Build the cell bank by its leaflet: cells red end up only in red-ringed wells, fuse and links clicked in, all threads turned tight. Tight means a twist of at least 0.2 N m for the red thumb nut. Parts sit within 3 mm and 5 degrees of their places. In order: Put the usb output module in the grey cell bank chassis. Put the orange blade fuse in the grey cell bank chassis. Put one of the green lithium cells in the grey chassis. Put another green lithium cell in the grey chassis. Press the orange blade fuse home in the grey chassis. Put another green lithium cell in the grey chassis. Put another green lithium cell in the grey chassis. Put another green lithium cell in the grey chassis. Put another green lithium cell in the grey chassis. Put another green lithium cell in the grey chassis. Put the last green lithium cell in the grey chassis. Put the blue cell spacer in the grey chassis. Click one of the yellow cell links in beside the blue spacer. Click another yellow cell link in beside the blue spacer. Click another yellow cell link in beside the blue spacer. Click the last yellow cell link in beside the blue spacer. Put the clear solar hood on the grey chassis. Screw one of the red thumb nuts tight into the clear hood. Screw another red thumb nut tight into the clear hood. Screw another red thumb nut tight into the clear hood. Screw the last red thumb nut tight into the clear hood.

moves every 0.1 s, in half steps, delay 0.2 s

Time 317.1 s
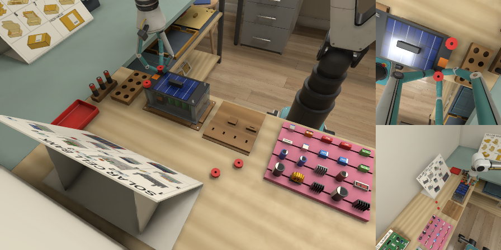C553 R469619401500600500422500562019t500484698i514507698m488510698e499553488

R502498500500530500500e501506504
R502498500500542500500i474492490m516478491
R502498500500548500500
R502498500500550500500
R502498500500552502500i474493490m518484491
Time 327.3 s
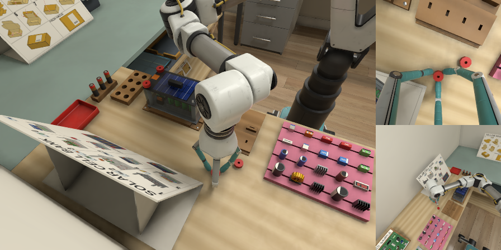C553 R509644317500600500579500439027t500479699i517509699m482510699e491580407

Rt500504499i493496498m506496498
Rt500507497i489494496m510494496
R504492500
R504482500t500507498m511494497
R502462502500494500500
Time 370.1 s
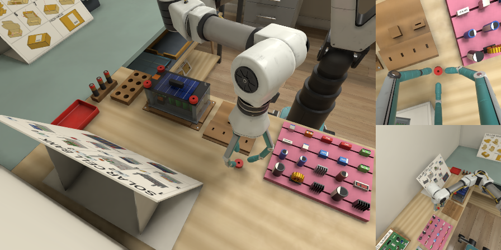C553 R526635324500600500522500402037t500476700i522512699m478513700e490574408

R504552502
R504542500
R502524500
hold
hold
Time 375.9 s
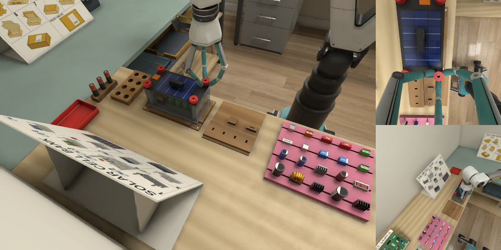C553 R506618381500600500584500554020t500484699i515509699m486508699e490562470

R502502500500628500500i484491494
R502500500500642500500m515490494
R502500500500648500500
R502500502500650500500
R502500502500650500500i483492494
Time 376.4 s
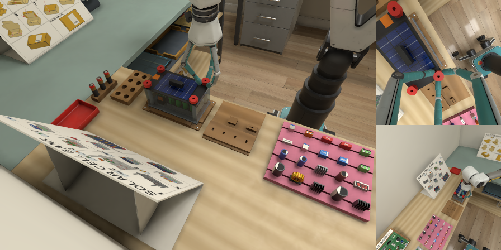C553 R506619381500600500600500500019t500484698i515508699m487507698e490562470

R502500502500650500500
R504500502500650500500
R504500502500652500500
R504500502500652500500
R504500500500650500500
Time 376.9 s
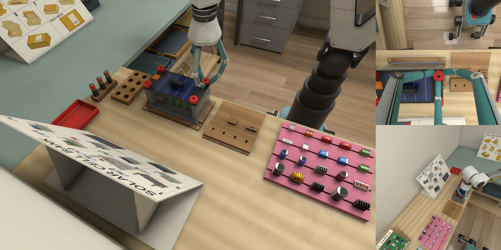C553 R505619381500600500542500409019t500484698i515508699m487507698e490562471

R504500500500650500500
R504500500500650500500
R504500500500650500500
R506500501500650500500e501494506
R506500501500650500500
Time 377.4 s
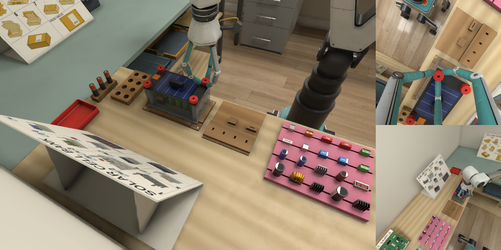C553 R505619382500600500443500418019t500484698i515508699m486507698e490562471

R504500500500650500500
R504500499500650500500
R504500499500650500500m516492495
R504500499500650500500
R504500499500642500500
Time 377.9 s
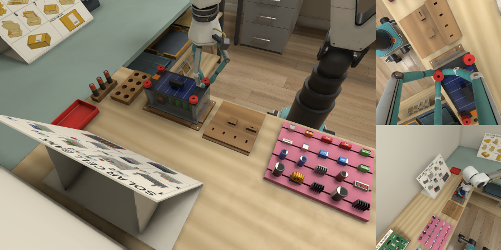C553 R506619382500600500400500507019t500484698i515508698m486507698e490561471

R504500499500604500500
R502500498500560500500
hold
hold
hold
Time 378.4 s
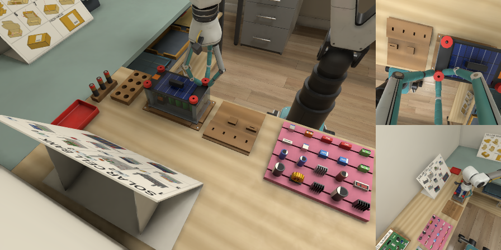C553 R506619382500600500432500573020t500484698i515508699m486508699e490562470

hold
hold
R502500500500490500500t500506498i492495497m508495497
R502498500500474500500t500499500i500500501m500500501
R502498500500434500500i501500500m499500500
R502498500500394500500t500499500i501501500m499501500
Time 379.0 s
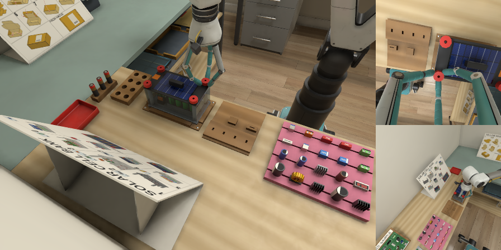C553 R506619382500600500432500573020t500484698i515509699m486508699e490562470

R502498500500364500500t500498500i502500499m499501499
R502496500500350500500t500497500i502501500m498502500
R502496500498344500500t500494500i505502500m495503500
R502496500498342500500i504502501
R504498500500342500500t500496501
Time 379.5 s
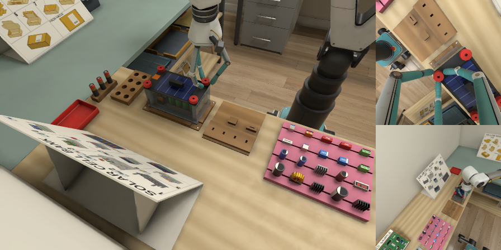C553 R506619382500600501400500504027t500480699i518510699m483510699e490562470

R504498500500344500500m498501500
R504496500500344500500
R502496500500344500500
R502498500500342500500
R502498500500342500500
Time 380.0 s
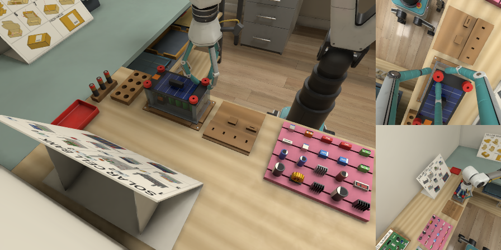C553 R506619382500600500451500413037t500475700i521512699m479512699e490562470

R504498500500344500500
R504496500500344500500
R504498500500344500500
R504498500500342500500
R502498500500342500500
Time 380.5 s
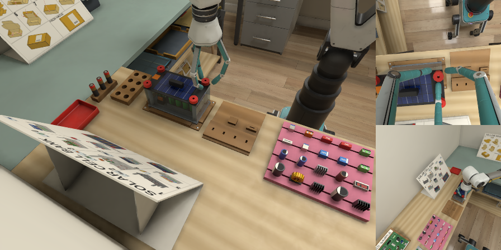C553 R506619382500600500545500411037t500475700i521512699m478512699e490562470

R502496500500342500500
R502496500500344500500
R504498500500344500500
R504498500498344500500
R504498500498342500500
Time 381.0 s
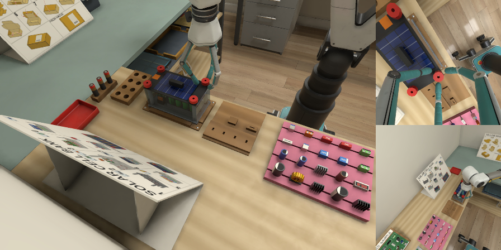C553 R505619382500600500600500509037t500475700i521512699m478512699e490563470

R502496502500342500500
R502496502500342500500
R502496500500344500500
R504498500498352500500e501490508
R504498500498392500500
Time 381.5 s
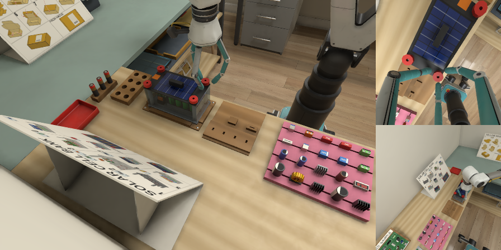C553 R505619382500600500537500593037t500475700i521512699m478512699e490563470

R504498500498438500500
hold
R502498500
hold
hold
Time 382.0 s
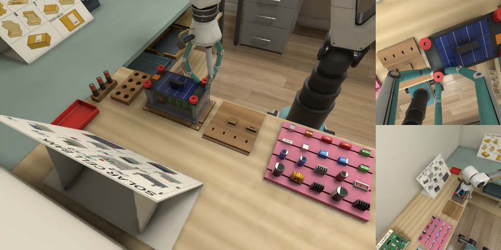C553 R506619382501600500480500598037t500475700i521512699m478512699e490562471

hold
Rt500506500i495497500m504497500
Rt500511500i491495500m509495500
Rt500505499i494497499m506497499
Rt500501500i499500500m501500500
Rt500505499i495497499m504498499
Rt500513497i486492495m514492496
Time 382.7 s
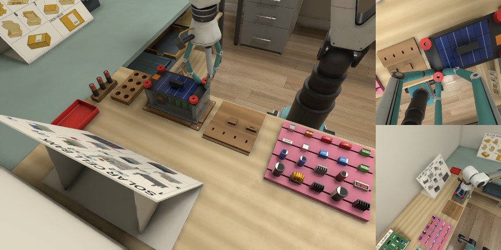C553 R505619382501600500480500598023t500483700i516509700m484509699e490562471

Rt500519493i477487490m522487491
Rt500520493i475486489m524486490
R504496500500526502500t500519493m523486490
R504496500502574502500t500515495i480488492m519488492
R504496500502618500500t500512496i484490494m515490494
R504496500500644500500m514489494
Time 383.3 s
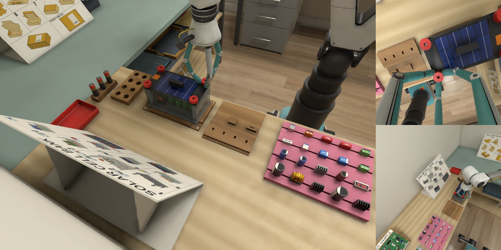C553 R505619382501600500483500598019t500485699i514509699m486509699e490562471

R504496500500654500500
R504498502500658500500i483490493m514488494
R504498500500658500500t500515495i480489492m516487493
R502496500500658500500t500517494i478487491m519486492
R502496500500658500500t500519493i476486489m521484490
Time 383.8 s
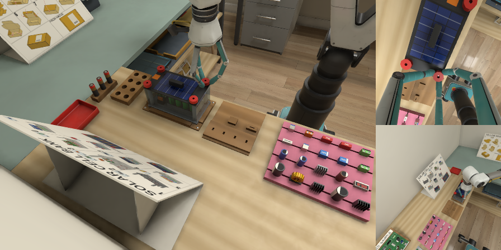C553 R506619382500600500568500573020t500484699i514508699m487509699e490562471

R504496500500660500500
R504496500502660500500
R504496500502660500500
R502496500502660500500
R502496500500660500500
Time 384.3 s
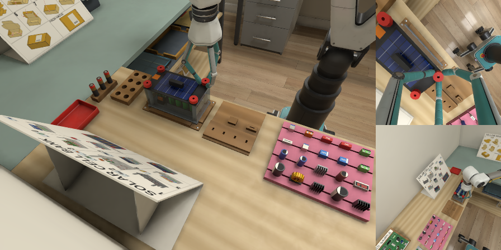C553 R506619382500600500596500472019t500485699i514508699m487509699e490562471

R502496500500660502500
R502496500500660502500
R504496500500660500500
R502496500500660500500
R502496500500660500500
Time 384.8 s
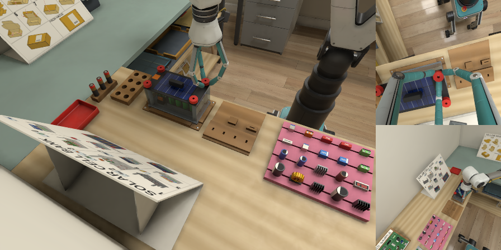C553 R506619382500600500518500402019t500485699i514508699m487509699e490563470

R502496500500660500500m520483490
R504496500500660500500
R504496500500660500500
R504496500500660500500e501490510
R504496500500658500500
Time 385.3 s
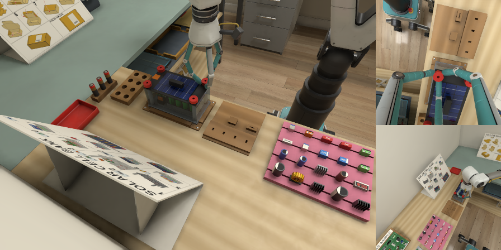C553 R506619382500600500420500440019t500484699i514508699m487509699e490563470

R504496502500658502500
R504496502500660502500
R504496500500634500500
R504496500500586500500
R504496500500542500500t500516495i480488492m516484492
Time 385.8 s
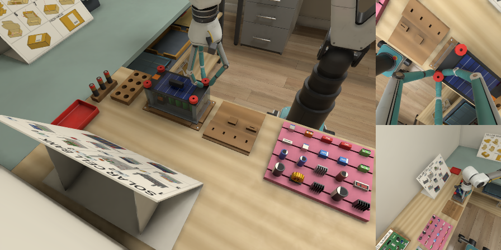C553 R505619382500600500410500545019t500484699i514508699m487509699e490562470

Rt500513496i484490494m513486494
hold
Ri484489494m513487494
hold
R504496500500498500500t500510497i488492495m510490495
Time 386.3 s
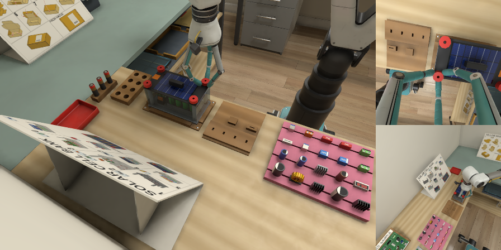C553 R505619382500600500433500575019t500484699i514508699m486508699e490562470

R504496500500490500500t500503499i496497499m503497499
R504496500500474500500t500499500i500501500m499500500
R504496500500436500500t500499500i501501500m499500500
R504498500500394500500t500498500i501501500m499501500
R502498500500364500500t500498500i502500500m498501500
R502498500500350500500t500494500i505502500m496503500
